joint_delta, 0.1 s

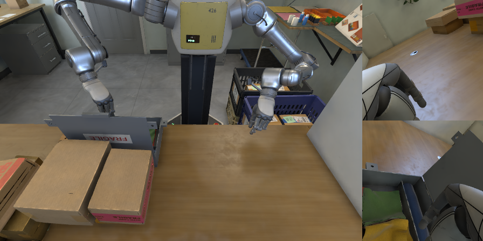R joints 96 97 -123 127 83 -21 2, 521 -399 167, 0 -6 -100, 72 70 -4, 13, tips 15 30 134, 17 71 135, 7 47 80, -11 44 72. L joints 13 54 -19 123 -141 62 -139, 527 213 94, 13 -23 -96, -98 12 -16, 16, tips 15 -28 134, 16 -73 136, 7 -47 80, -11 -43 72. Torso joints 697. Base. Camera 1099 -71 682, -72 -3 -69, -3 100 -1

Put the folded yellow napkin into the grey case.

R428515521507268535728499t500501500i500500500m500500500r500500500 L500500500500500500500501t500500500i500500500m500500500r500500499 B500500500
